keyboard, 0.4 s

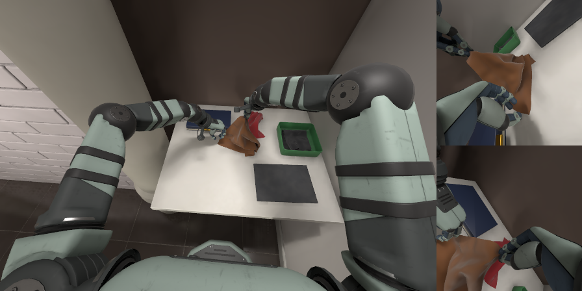R 123 503 514, 0 100 -1, -9 1 100, 0, tips 12 33 105, 20 40 105, 5 41 106, -8 36 47. L -3 615 486, 0 100 0, -93 0 -37, 15, tips 13 -26 104, 20 -53 105, 5 -53 105, -8 -34 56. Base. Head 5 54. Camera 670, 0 82 58, 100 0 0

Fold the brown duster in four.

R> d1 f2 w1 L> d16 f12 w3 e2
